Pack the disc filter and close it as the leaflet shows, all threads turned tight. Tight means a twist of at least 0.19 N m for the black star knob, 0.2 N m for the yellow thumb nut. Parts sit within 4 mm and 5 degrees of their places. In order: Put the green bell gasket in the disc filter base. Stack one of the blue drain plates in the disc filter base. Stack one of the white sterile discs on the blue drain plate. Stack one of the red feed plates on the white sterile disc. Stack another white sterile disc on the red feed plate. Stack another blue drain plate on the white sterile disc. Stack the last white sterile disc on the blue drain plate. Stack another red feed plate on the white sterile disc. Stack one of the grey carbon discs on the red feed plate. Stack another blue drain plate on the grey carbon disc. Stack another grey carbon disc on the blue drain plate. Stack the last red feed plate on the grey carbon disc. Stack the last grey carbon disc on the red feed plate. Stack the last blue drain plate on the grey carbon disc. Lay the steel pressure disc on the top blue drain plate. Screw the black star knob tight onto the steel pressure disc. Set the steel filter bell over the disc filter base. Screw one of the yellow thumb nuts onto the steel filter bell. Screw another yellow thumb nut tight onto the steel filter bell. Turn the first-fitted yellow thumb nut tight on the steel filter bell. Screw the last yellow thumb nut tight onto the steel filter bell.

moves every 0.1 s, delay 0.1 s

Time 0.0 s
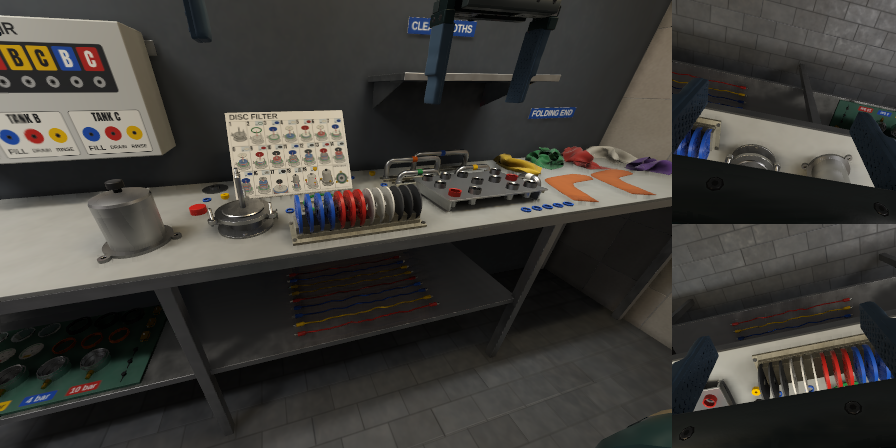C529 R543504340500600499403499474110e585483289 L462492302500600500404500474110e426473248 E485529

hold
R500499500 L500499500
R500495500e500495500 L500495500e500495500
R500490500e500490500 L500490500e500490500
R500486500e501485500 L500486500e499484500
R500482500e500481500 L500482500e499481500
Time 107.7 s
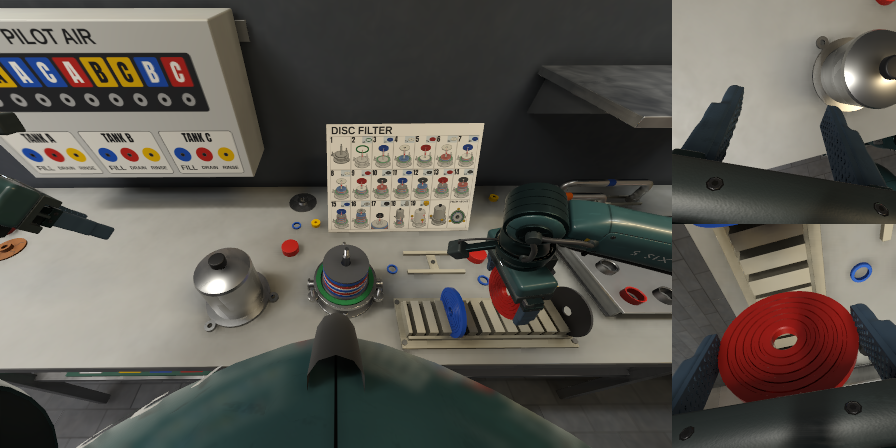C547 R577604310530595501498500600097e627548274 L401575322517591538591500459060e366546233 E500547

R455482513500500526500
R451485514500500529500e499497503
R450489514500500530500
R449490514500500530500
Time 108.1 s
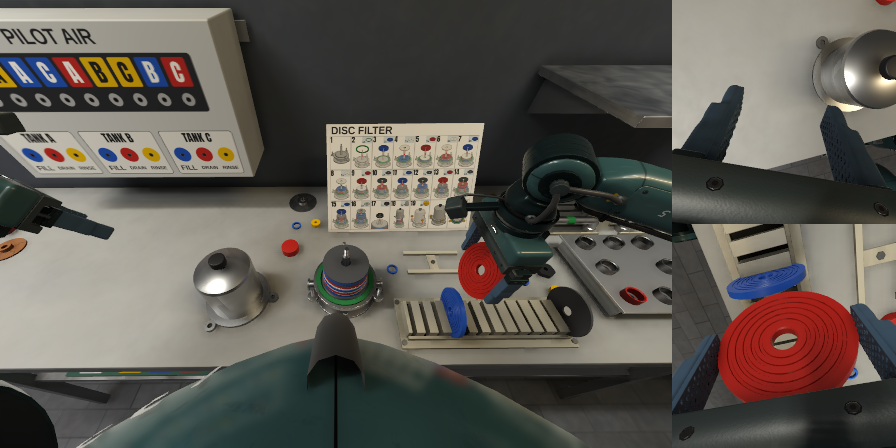C547 R560595315495600500498500600097e627546276 L401575322517591538591500459060e366546233 E500547

R450493513500500529500
R450494514501500530500
R450498514501500530500
R450500514500500530500
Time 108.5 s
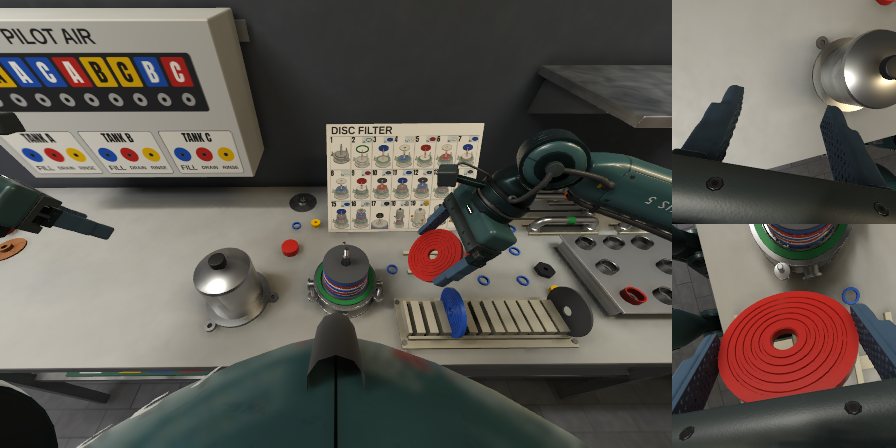C547 R538591320454589499498500600097e625550278 L401575322517591538591500459060e366546233 E500547

R451503514500500529500
R452506514501500529500
R453509513501500528500
R457510512500500526500
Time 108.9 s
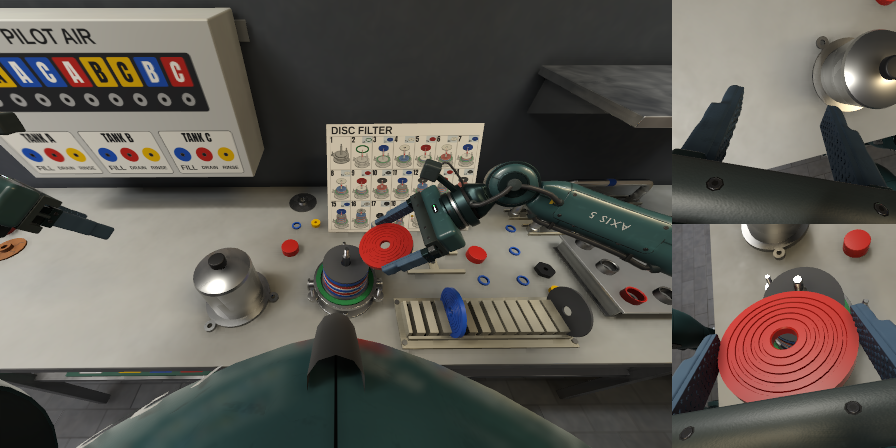C547 R517592326421561498498500600097e621561281 L401575322517591538591500459060e366546233 E500547

R468509508500500520500
R480507505500500512500
R490504502500501506500
hold
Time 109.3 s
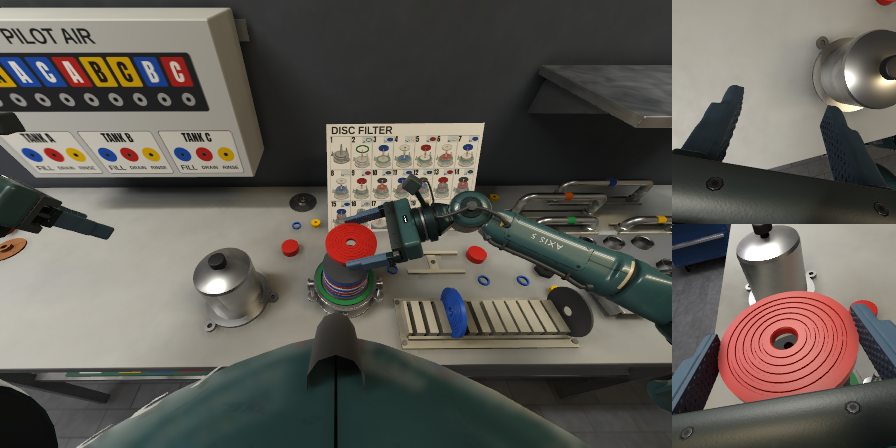C547 R503595329407536498498500600097e613574282 L401575322517591538591500459060e366546233 E500547

hold
hold
R500504500
R500510500e499501500
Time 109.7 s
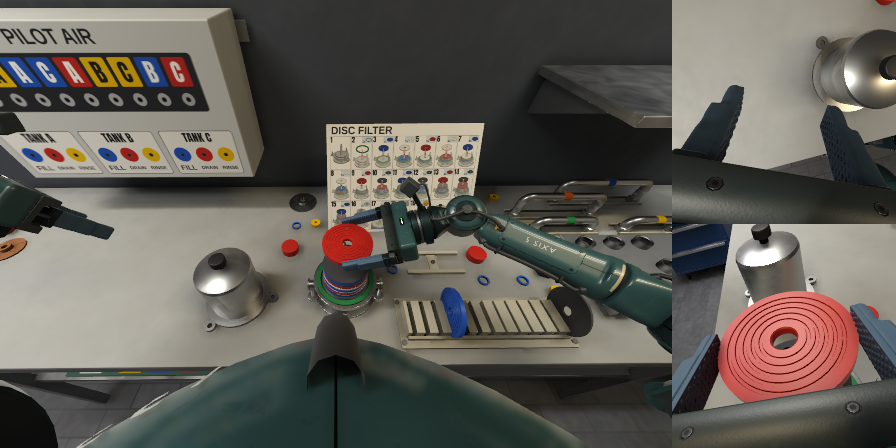C547 R502595330406534499499500600097e612575282 L401575322517591538591500459060e366546233 E500547

R499522499
R499530499
R500530499
R501522500501499500511
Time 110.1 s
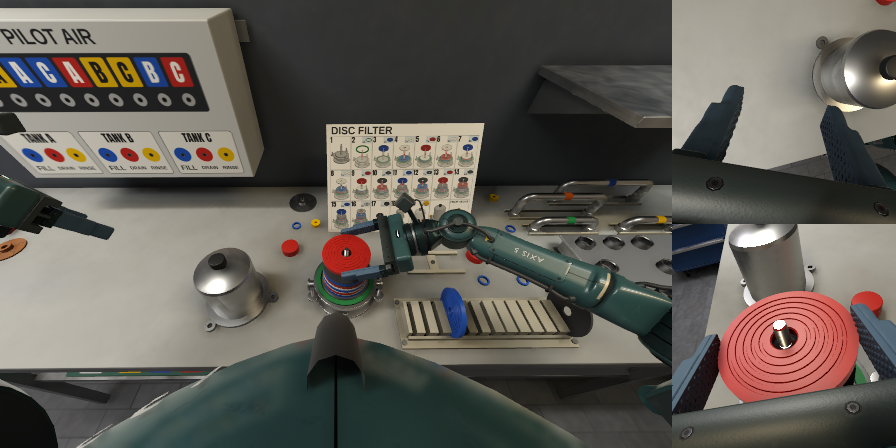C547 R502605329406534499499500600097e611578281 L401576322517591538591500459060e366546233 E500547

R500512500
R500504500500500499500
hold
hold
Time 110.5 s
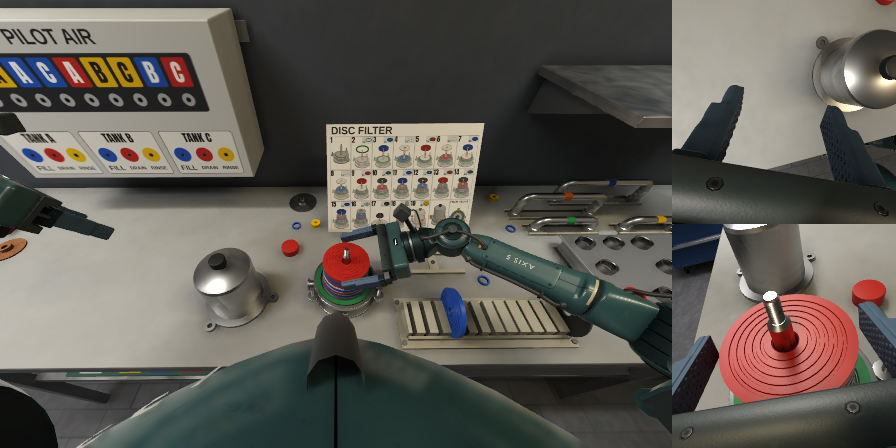C547 R502609329406534498498500600108e609581280 L401576322517591538591500459060e366546233 E500547

hold
R508492500
R519484500500500499500
R534480498500500495500
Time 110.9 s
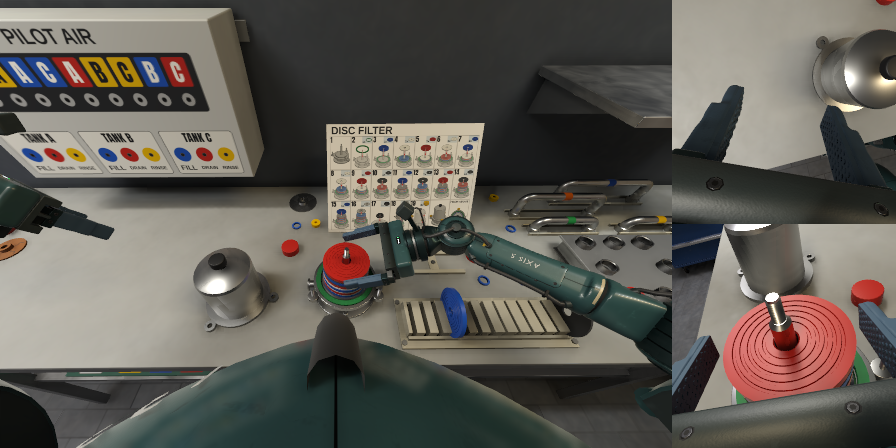C547 R505607329406535499498500600108e611580280 L401576322517591538591500459060e367546233 E500547

R546482495500500489500
R556490492500500481500
R561498489500500476500
R565503488500500473500
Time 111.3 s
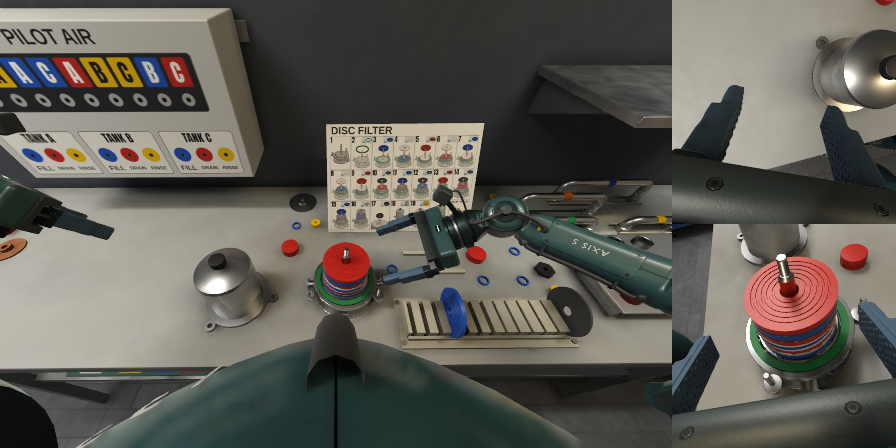C547 R525602327415553499498499600108e622568274 L401576322517591538591500459060e366546233 E500547

R565505488499500473500
R565505488499500473500
R566505488500500472500
R566505487500500472500
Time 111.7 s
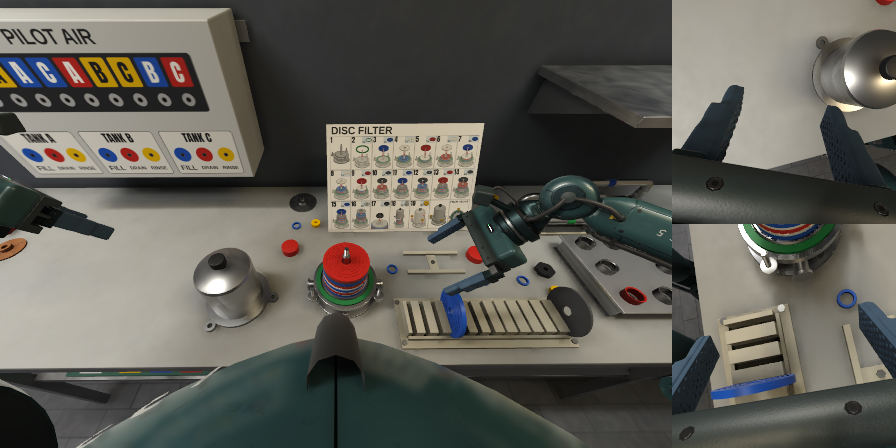C547 R553603322442581500499500600108e630554265 L401576322517591538591500459060e366546233 E500547

R567505487499500472500
R566505488499500472500
R566505488500500472500
R566504488500500472500
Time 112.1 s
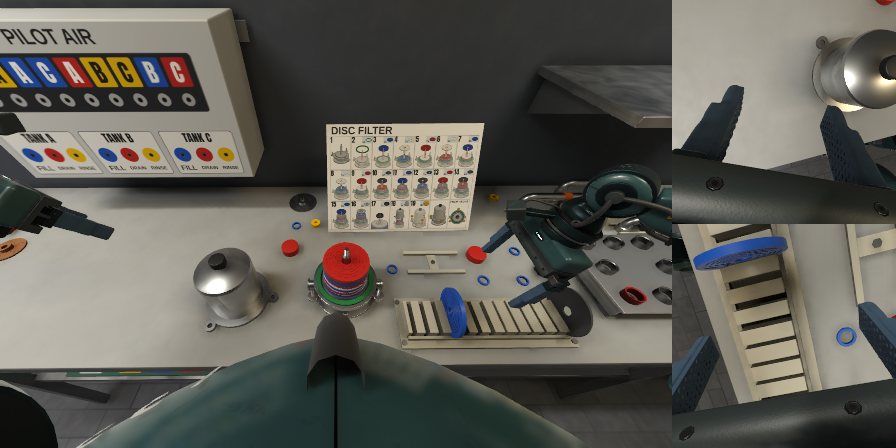C547 R581605318479598500499500600108e634546256 L401576322517591538591500459060e366546233 E500547

R566504488499500472500
R565504488499500472500
R561504489499500474500
R546503491500499481500
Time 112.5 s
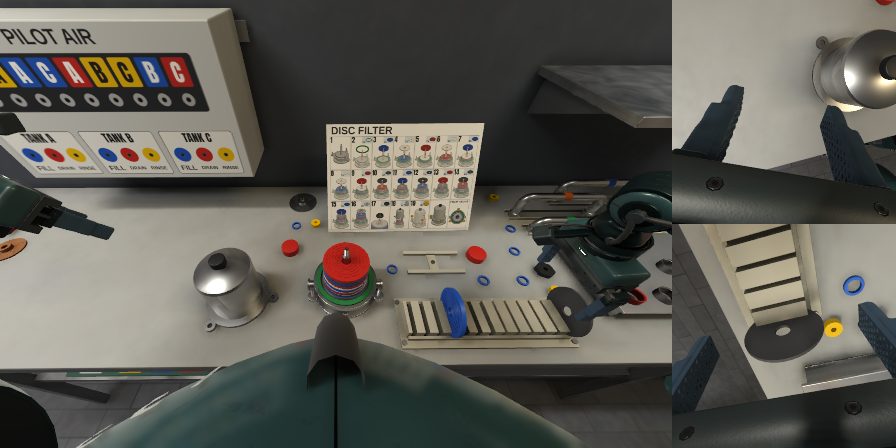C547 R605607313514599501499500600108e635541249 L401576322517591538591500459060e366546233 E500547

R530502494500499487500
R514501498
hold
hold
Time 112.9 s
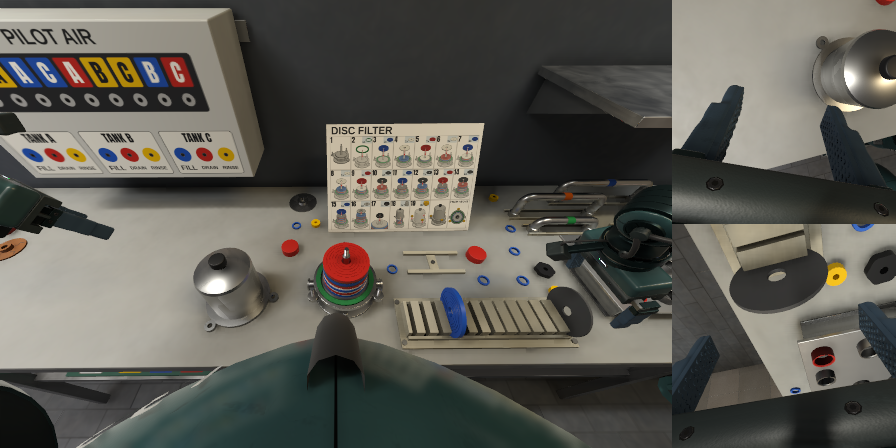C547 R620607311534594501498499600108e636539245 L401576322517591538591500459060e366546233 E500547

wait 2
R499507500
R500516500
R500528499
R500536500
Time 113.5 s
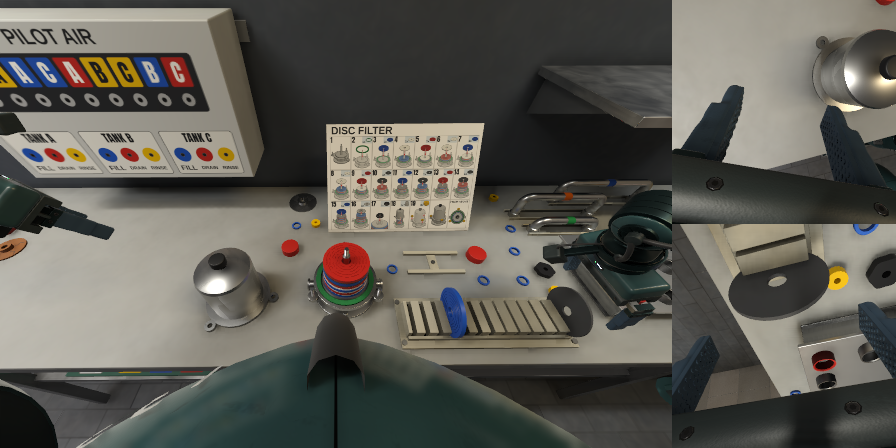C547 R620610311534594501498500600108e635540246 L401576322517591538591500459060e366546233 E500547

R500538500
R500532500
R500522499
R500513500500500500460
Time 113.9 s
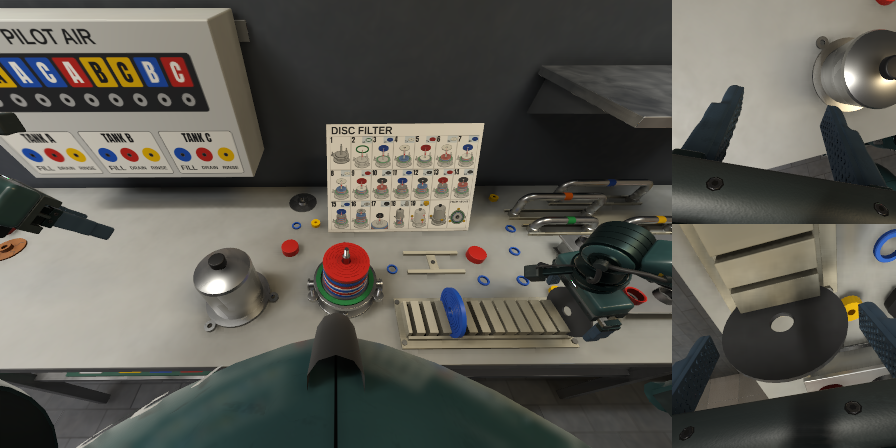C547 R620625311534594501498500600108e635545250 L401575322517591538591500459060e366546233 E500547

R500506500500500499460
R500502500500500499460
R499500500500500500460
R499500500500500501490
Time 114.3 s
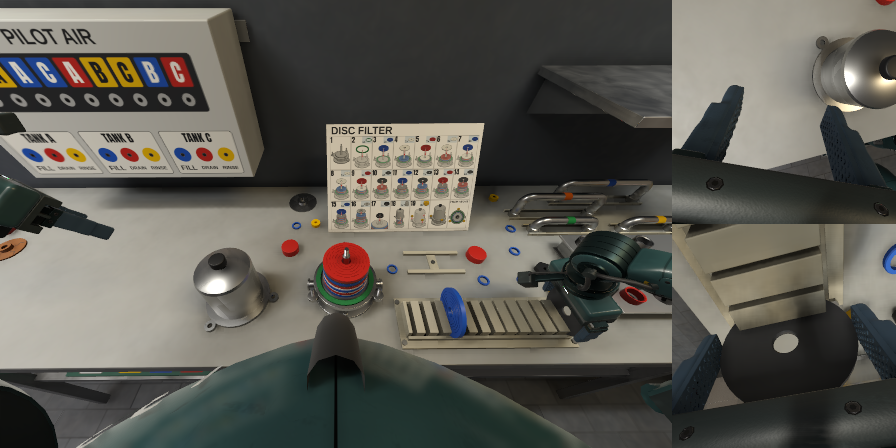C547 R620629311535594501498500600097e635546251 L401576322517591538591500459060e366546233 E500547

R500500500500500500490
R500500500500500500490
hold
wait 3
R500491500
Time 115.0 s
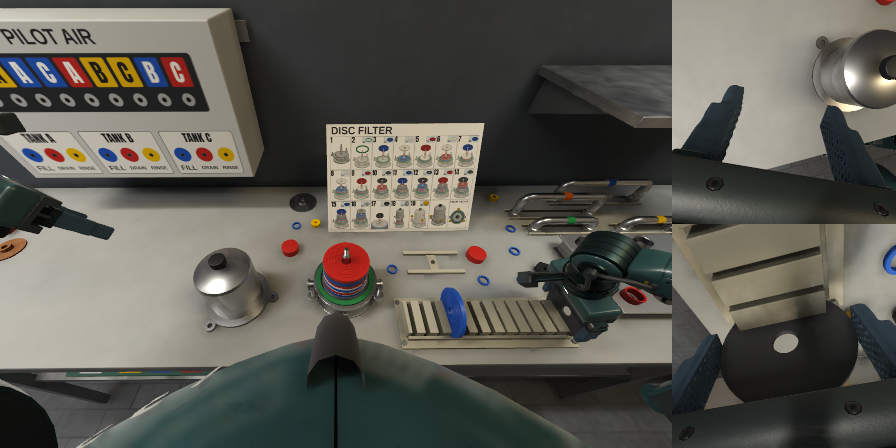C547 R620629311534594501498500600097e635546251 L401576322517591538591500459060e366546233 E500547

R500479500
R500461500
R498448500500500501500
R490446501500500504500
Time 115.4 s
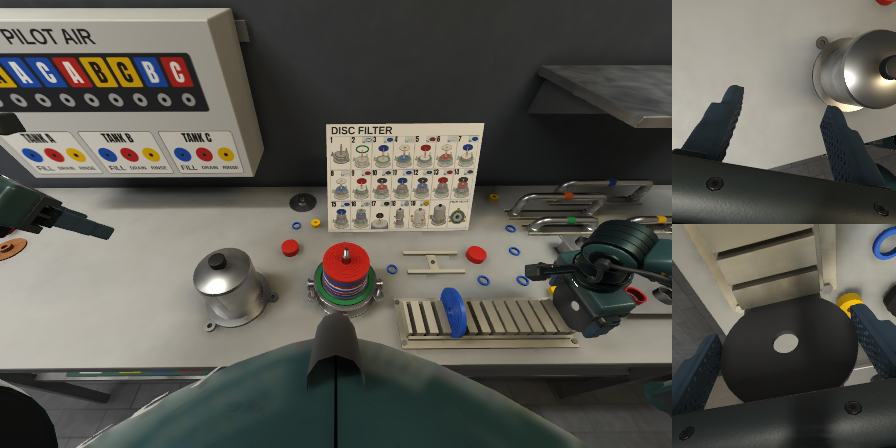C547 R620620311534594501498500600097e635543248 L401575322517591538591500459060e366546233 E500547

R480452503500501508500
R462466507499500514500
R447479510499500520500
R439487511500500523500
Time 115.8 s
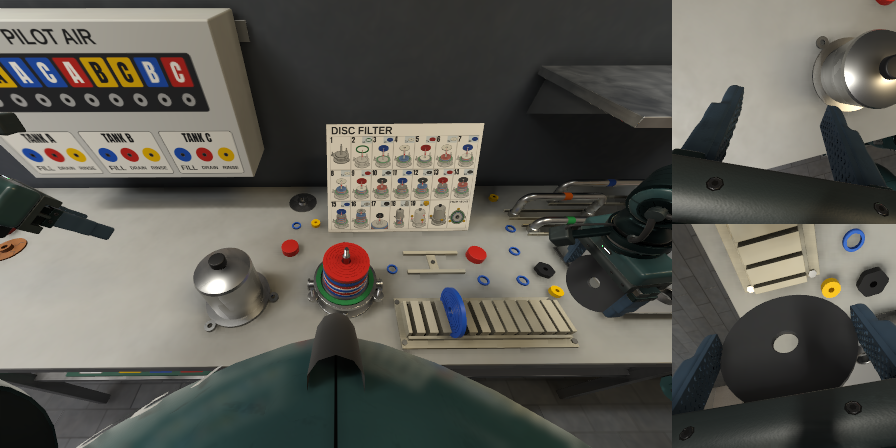C547 R611600312523597501498500600097e635539247 L401575322517591538591500459060e366546233 E500547

R436488512500500525500e498507520
R434489512500500526500e497506521
R434490512500500526500
R435492512500500525500
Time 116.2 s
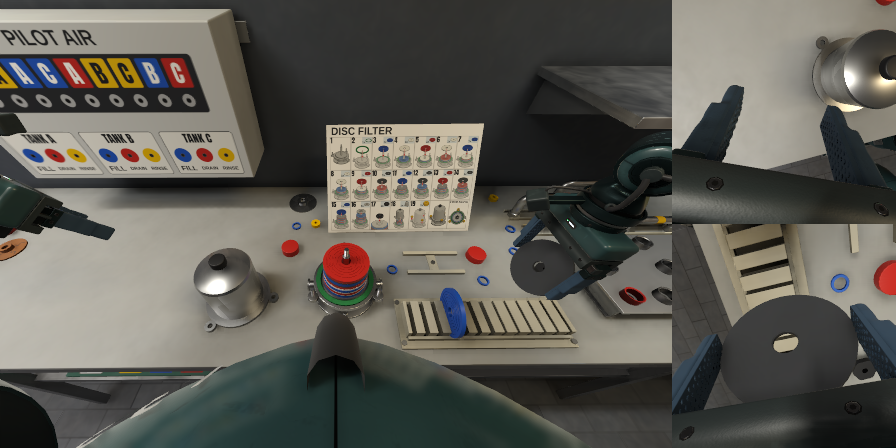C547 R584595316488599500498500600097e634543255 L401576322517591538591500459060e366546233 E500547

R435492512500500526500
R435495512501500526500
R435498512501500525500
R436500512500500525500
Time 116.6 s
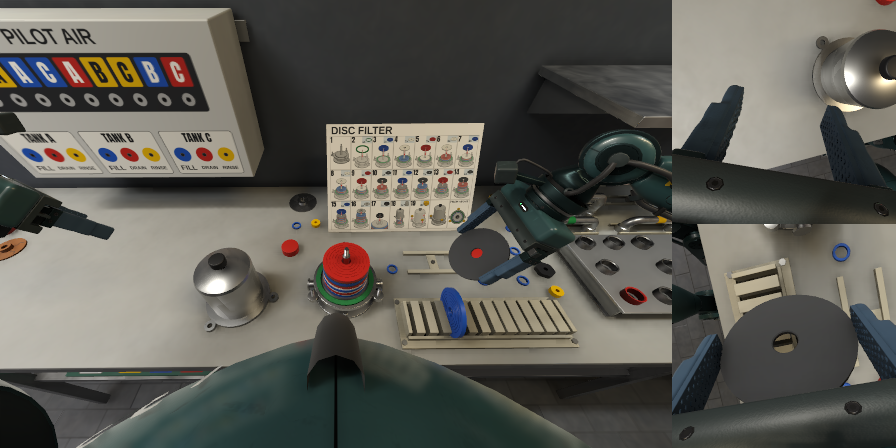C547 R556591321453588499498500600097e631548264 L401575322517591538591500459060e366546233 E500547

R436502512500500526500
R436505512500501526500e484526521
R436507512500501525500e479532522
R438509511501500524500e475537520
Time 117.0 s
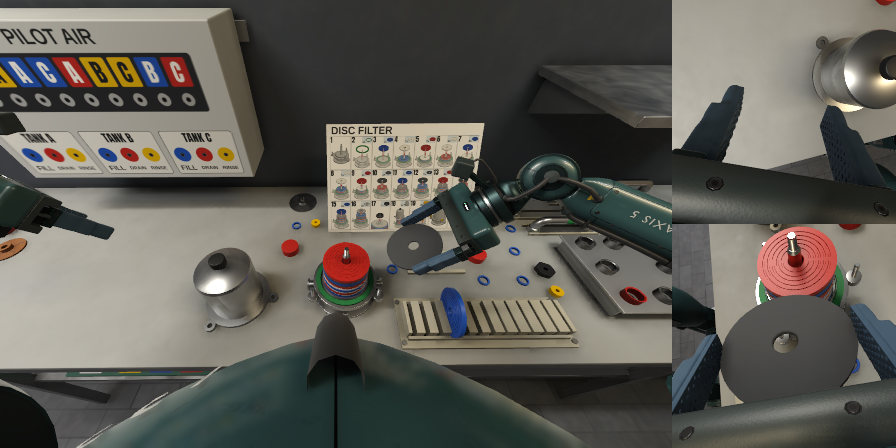C547 R529591325424565498498500600097e625559274 L401575322517591538591500459060e366546233 E500547

R443510510501500523500
R457509508500501517500
R472506505500501511500
R487504503
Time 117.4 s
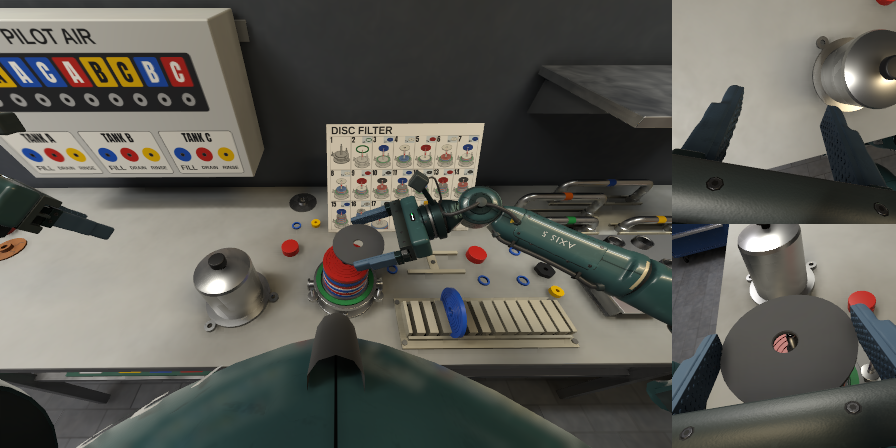C547 R508594329409541498498500600097e614573281 L401575322517591538591500459060e366546233 E500547

R496502501500500502500
hold
hold
R500504500
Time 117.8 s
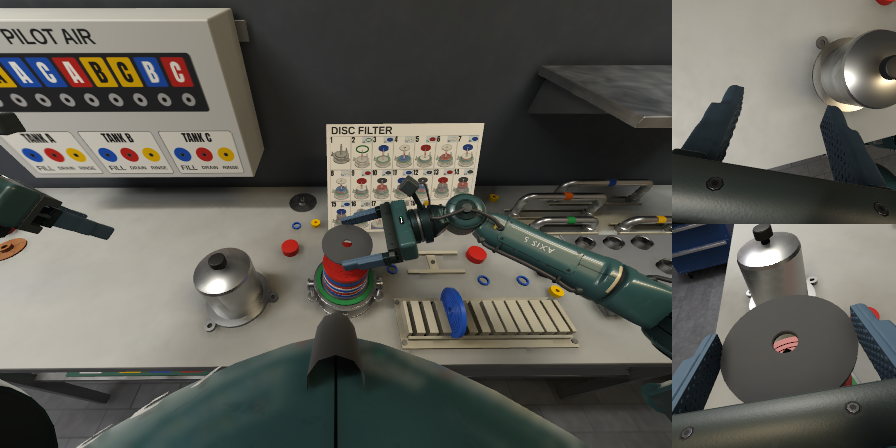C547 R502595330406534498498500600097e612577282 L401575322517591538591500459060e366546233 E500547

R500510500
R500519499
R500526499
R500525499
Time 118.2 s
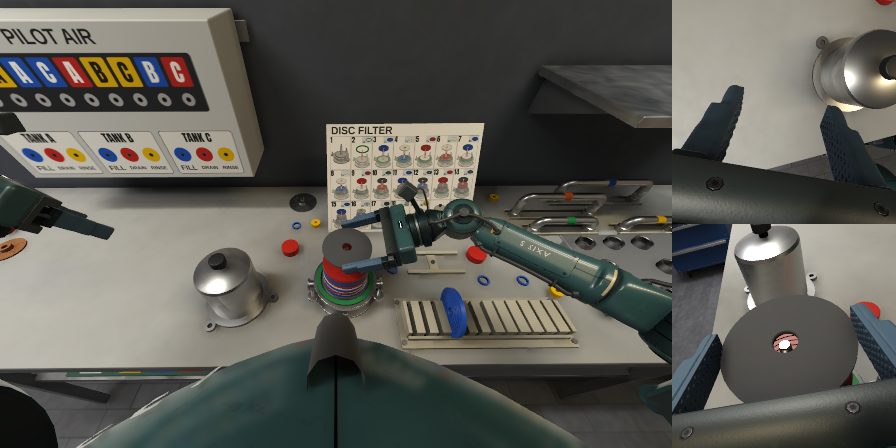C547 R502599330406534498498500600097e611578281 L401575322517591538591500459060e366546233 E500547

R500520500500500500511
R500511501
R500504500
hold
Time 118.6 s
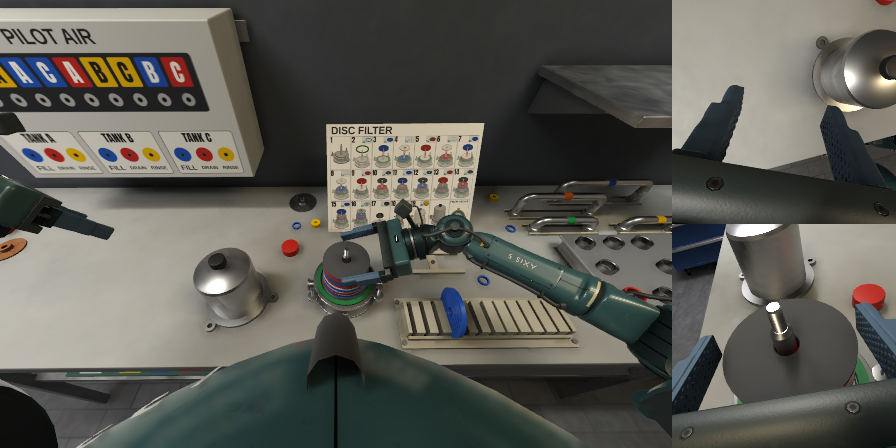C547 R502607329406534498498500600108e609582279 L401575322517591538591500459060e366546233 E500547

hold
hold
R508492500
R517484500501500498500
R527480497501500493500
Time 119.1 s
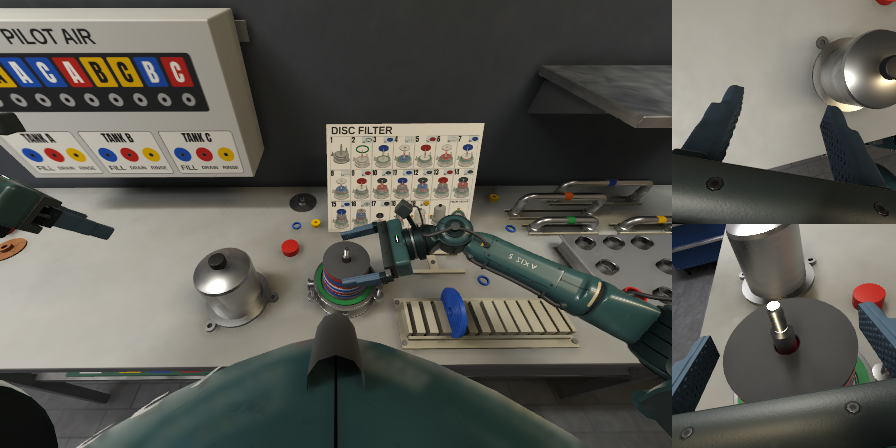C547 R503606329406534498498500600108e610582279 L401576322517591538591500459060e366546233 E500547

R533483494500500487500
R535491490499500479500
R533500487499500473500
R533505486500500469500
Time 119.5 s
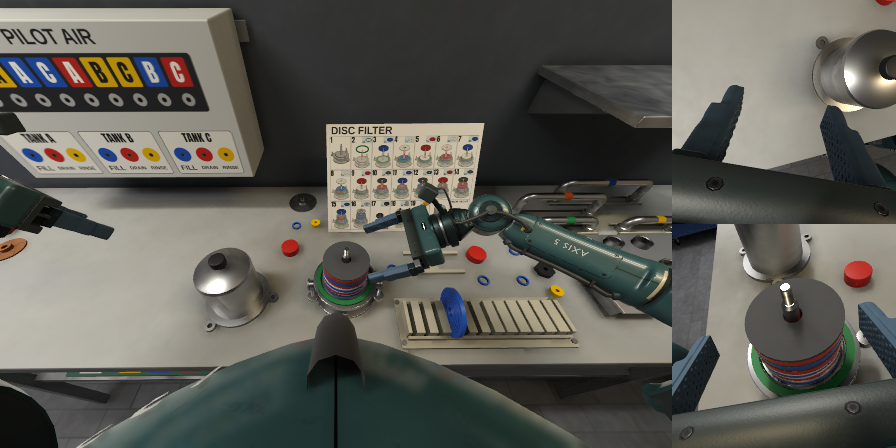C547 R516600327414551498498500600108e619569277 L401575322517591538591500459060e366546233 E500547

R533506486500500469500
R534506486500501469500
R534507486500501468500
R534506486500500468500
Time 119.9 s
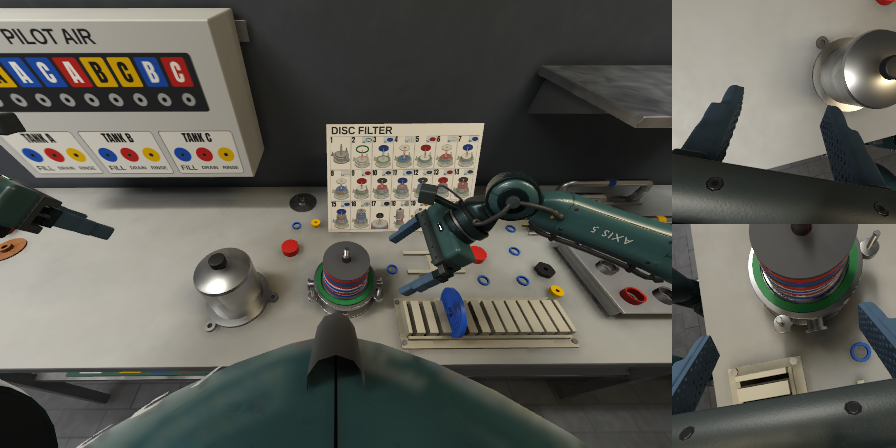C547 R531602321445584499498500600108e623558278 L401575322517591538591500459060e366546233 E500547

R533506486499500469500
R533506486499500469500
R533506485499500468500e488493520
R533506485499500469500
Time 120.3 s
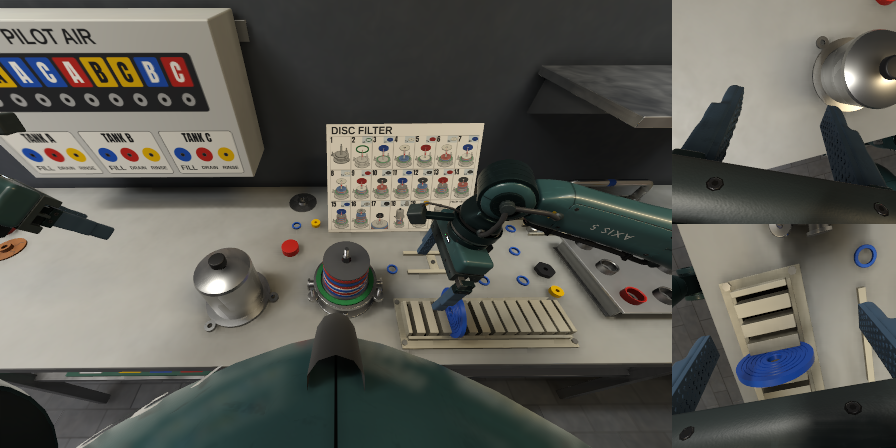C547 R545605315488599500499499600108e620555284 L401575322517591538591500459060e366546233 E500547

R531505486500500471500e487494518
R523504489500500478500e490491515
R515502493499500486500e492490511
R507501497499500493500e496494506
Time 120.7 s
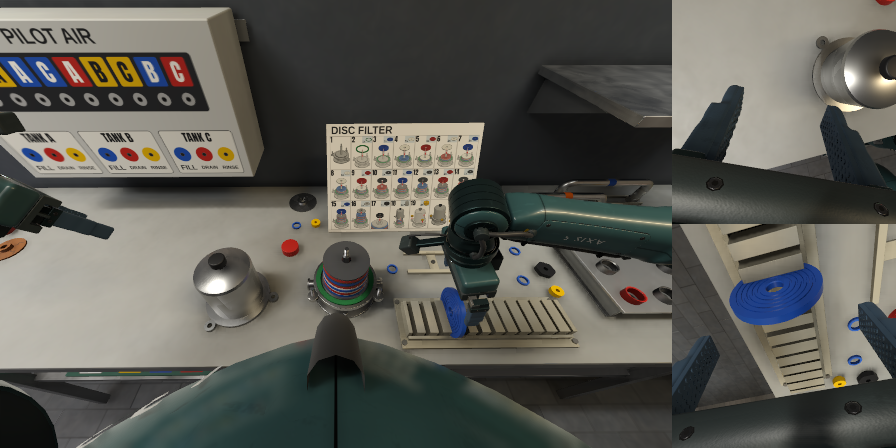C547 R557607311526597501499499600108e616551291 L401575322517591538591500459060e366546233 E500547

hold
hold
hold
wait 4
R499507499e499497502
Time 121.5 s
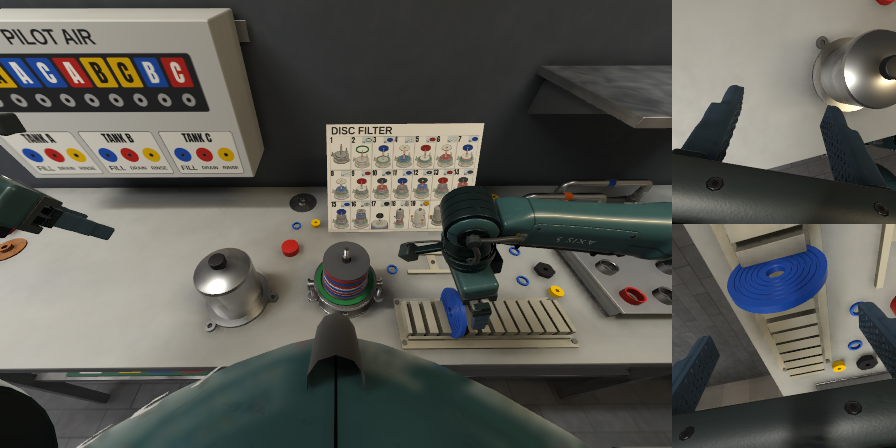C547 R560607309534594501499500600108e615550292 L401576322517591538591500459060e366546233 E500547

R499516499e498497503
R500527500e497505502
R500536500e496513501
R500538499
